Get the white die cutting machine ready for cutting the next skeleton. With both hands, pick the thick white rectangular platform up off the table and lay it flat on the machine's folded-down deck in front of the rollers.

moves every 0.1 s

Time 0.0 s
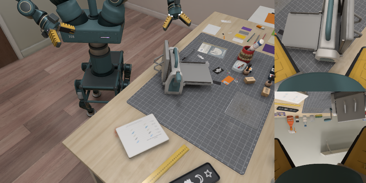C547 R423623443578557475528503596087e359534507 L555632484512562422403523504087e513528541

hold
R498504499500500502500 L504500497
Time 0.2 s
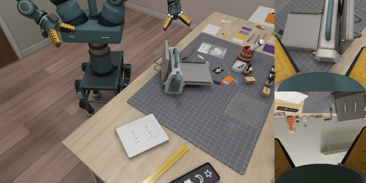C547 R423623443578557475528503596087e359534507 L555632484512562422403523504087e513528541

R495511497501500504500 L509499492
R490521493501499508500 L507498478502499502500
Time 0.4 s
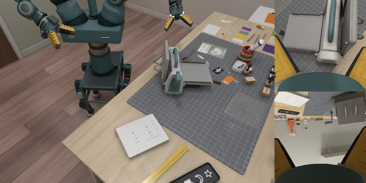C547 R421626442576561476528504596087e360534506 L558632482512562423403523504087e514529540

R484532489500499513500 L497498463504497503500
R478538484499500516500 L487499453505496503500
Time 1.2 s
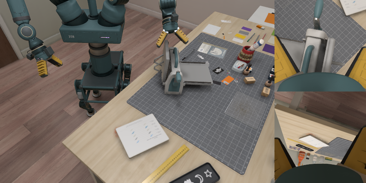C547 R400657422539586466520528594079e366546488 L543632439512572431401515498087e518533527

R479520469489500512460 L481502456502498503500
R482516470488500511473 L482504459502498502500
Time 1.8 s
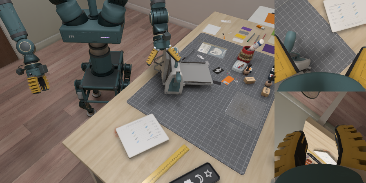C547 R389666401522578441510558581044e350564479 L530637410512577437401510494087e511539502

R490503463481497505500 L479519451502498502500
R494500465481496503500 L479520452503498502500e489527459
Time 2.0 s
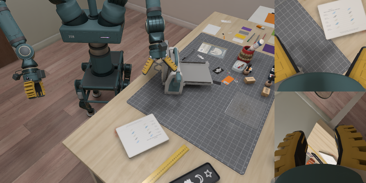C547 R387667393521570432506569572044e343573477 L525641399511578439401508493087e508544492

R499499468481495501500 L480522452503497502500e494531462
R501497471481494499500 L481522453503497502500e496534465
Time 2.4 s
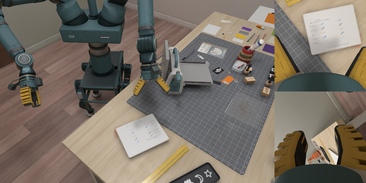C547 R388666382527553419502584555044e332593477 L517650381511581443401505490087e506559476

R510494481483490496500 L482526455503497503500e497548468
R511494484484489495500 L482530455503496503500e495555469
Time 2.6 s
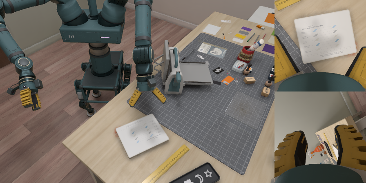C547 R390665377536539415500591542044e328604477 L512657369510583446401503487087e505569469

R511495488486489495500 L484532462504496503500e495557473
R511495492488490495500 L488531472504497503500
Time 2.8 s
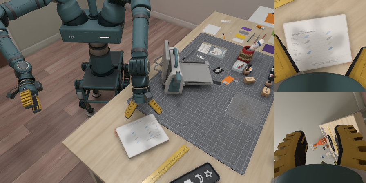C547 R393664374544530415500594534044e326615479 L509664361510586449401502484087e503582463

R509496496491492496500 L494525485503498502500
R506498499494494498500 L498517495501498501500
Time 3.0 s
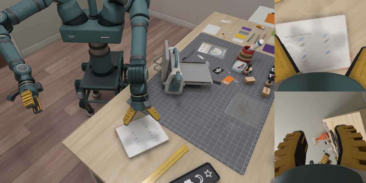C547 R394663373549524416501596528044e325625481 L507669359509587451401501483087e502590460

L501509500500499501500
R501500500499499499500
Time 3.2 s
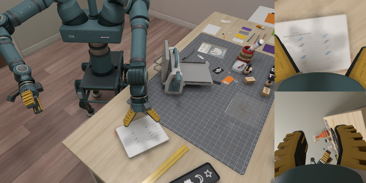C547 R395663374550523417501596527044e325628482 L507670359509587451402500482087e502592459

L501501500
hold
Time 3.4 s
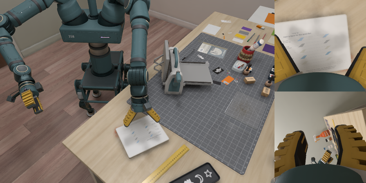C547 R395663374550522417501596527044e325629482 L508670359509587451402500482087e502592459

hold
R501503501e500502499 L500503500e500502500
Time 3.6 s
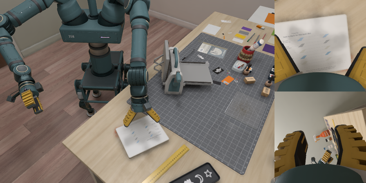C547 R395663374551522417501596526044e325629482 L508670359509587451402500482087e502592459

R500510500e500508499 L500510500e500509500
R500519500e500517500 L500519500e500517500
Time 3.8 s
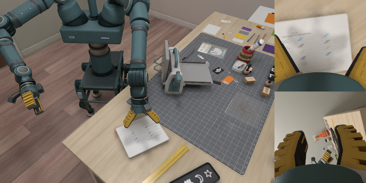C547 R395666374551522417501596526044e325630482 L508673359509587451402500482087e502594459

R500524500e501524500 L500524500e500521500
R500521500e500522500 L501521500e500520500
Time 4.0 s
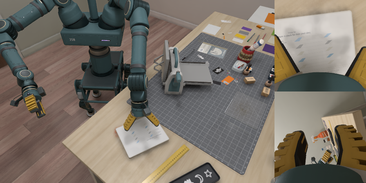C547 R395672374551522417502596527044e325636482 L508679359509587451402500482087e502599459

R500519500e500520500 L501518500e500519500
R500519500e500519500 L500518500e500519500
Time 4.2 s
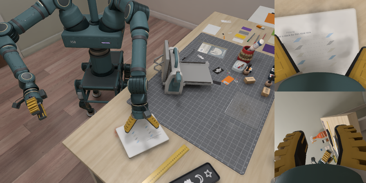C547 R395675374551522417501596527044e325640482 L508682359509587451402500482087e502603459

R500519500e500518500 L499519500e500519500
R500519500e500519500 L500520500e500520500
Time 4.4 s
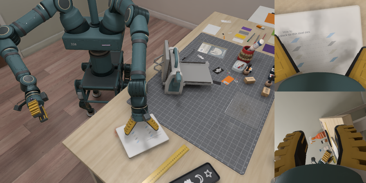C547 R395680374551522417502596527044e325644482 L508687359509587451402500482087e502607459

R500519500e500519500 L500519500e500519500
R500515500e499515499 L500515500e500516501
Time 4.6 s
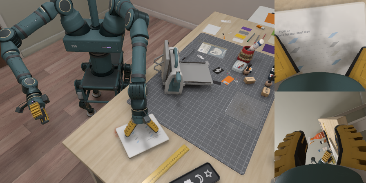C547 R395684374551522417502596527044e325648482 L508691359509587451402500482087e502612459

R500509500e499508499 L500508500e500511501
Re499502500
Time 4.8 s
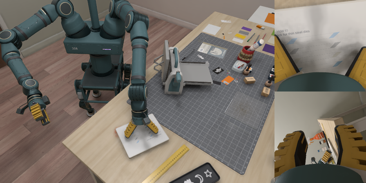C547 R395685374551522417502596527044e325650482 L508692359509587451402500482087e502614460

hold
hold
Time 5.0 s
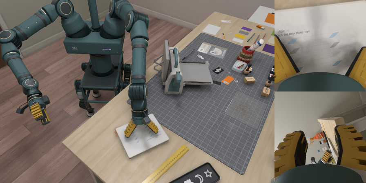C547 R395685374551522417502596526044e325650482 L508692359509587451402500482087e502614460

hold
hold
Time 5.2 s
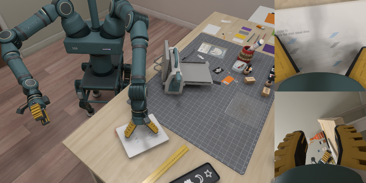C547 R395685374551522417502596527044e325650482 L508692359509587451402500482087e502614460

R500500500 L500503500
L500505500
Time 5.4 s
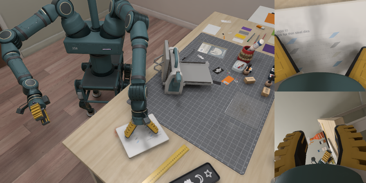C547 R395685374551522417502596527044e325650482 L508693359509587451402500482087e502614459

L500506500
L500506500
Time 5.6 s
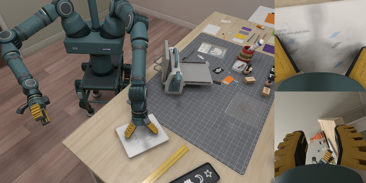C547 R395685374551522417502596527044e325650482 L508694359509587451402500482087e502615459

L500506500
L500506500
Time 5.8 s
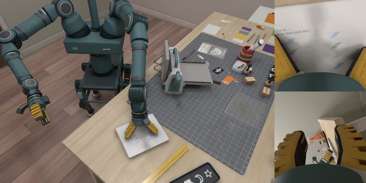C547 R395685374551522417502596526044e325650482 L508694359509587451402500482087e502616459

L500500500
hold
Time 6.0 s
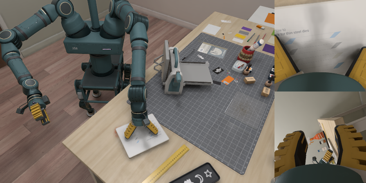C547 R395685374551522417501596527044e325650482 L508694359509587451402500482087e502616459

hold
hold
hold
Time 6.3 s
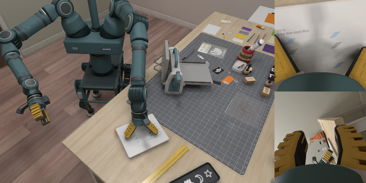C547 R395685374551522417502596527044e325650482 L508694359509587451402500482087e502616459

hold
L501502500
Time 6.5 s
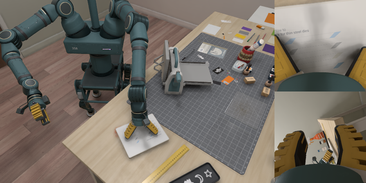C547 R395685374551522417502596527044e325650482 L508694359509587451402500482087e502616459

L500504500
L495504502
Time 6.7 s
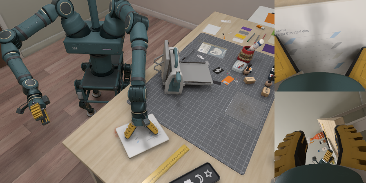C547 R395685374551522417502596526044e325650482 L508694359509587451402500482087e502616459

L488504505
L476504511501499501500
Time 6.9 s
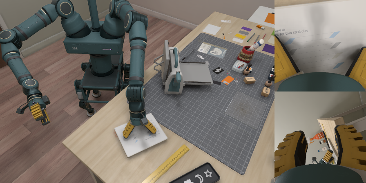C547 R395685374551522417501596527044e325650482 L505694360509587451402501482087e501614459

L467504516502498501500
L462504519503495502500
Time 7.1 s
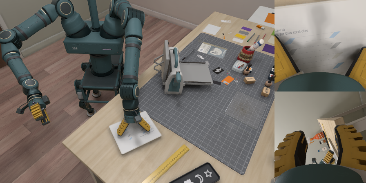C547 R395685374551522417502596526044e325650482 L497695364510587452402501481087e497610459

L461504521503492502500
L461504523504489502500
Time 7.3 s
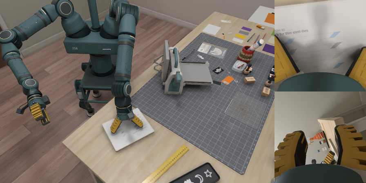C547 R395685374551522417502596526044e325650482 L489695368512588455403500474087e491605459

L462504525504488501500
L465503526503488501500e461481503
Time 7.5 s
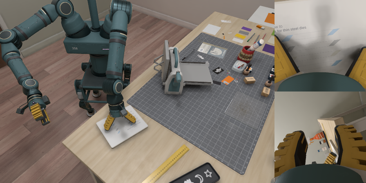C547 R395685374551522417502596527044e325651482 L482695373515590458406500466087e484601460

L466503528503488502500e462482505
L466503528504487502500
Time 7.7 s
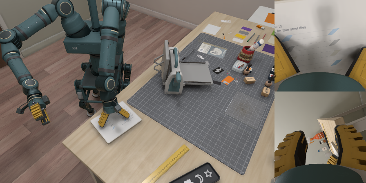C547 R395685374551522417502596526044e325650482 L474695379518591462410500457087e476596461

L468503527503487502500
L469503526502488502500
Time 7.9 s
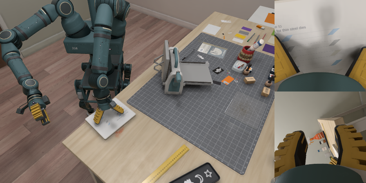C547 R395685374551522417501596527044e325651482 L468695385520592465414500449087e469593462

L471503525502489501500e479492507
L479503518502491501500
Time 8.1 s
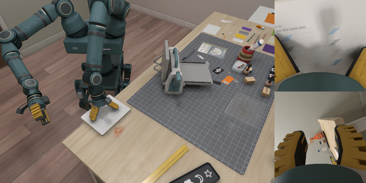C547 R395685374551522417502596527044e325651482 L462695390522592468418500443087e464591464

L486502512501494501500
L494502506
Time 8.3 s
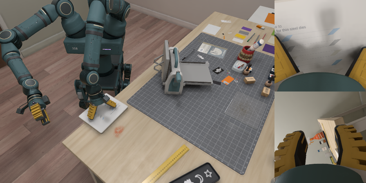C547 R395685374551522417502596527044e325650482 L461695391523592469420500440087e462591465

hold
hold
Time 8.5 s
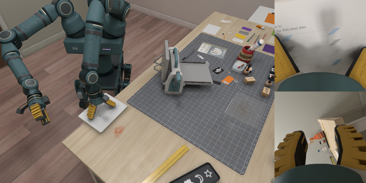C547 R395685374551522417502596527044e325650482 L460695392523592469420500440087e461590465

hold
R503499499498497499500 L500493500500500499500
